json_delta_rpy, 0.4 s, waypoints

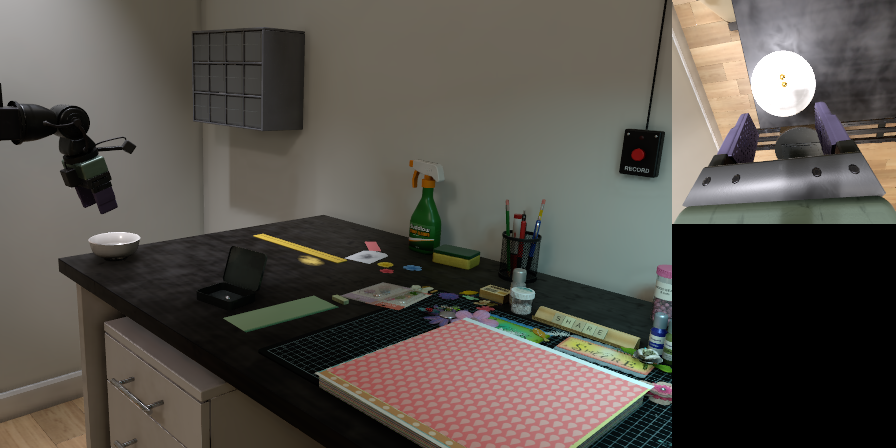R 567 33 132, 30 2 -95, 5 -100 0, 70. Base. Camera 43 -1263 408, 67 71 -23, 73 -68 4

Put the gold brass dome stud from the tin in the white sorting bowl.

{"done": true}
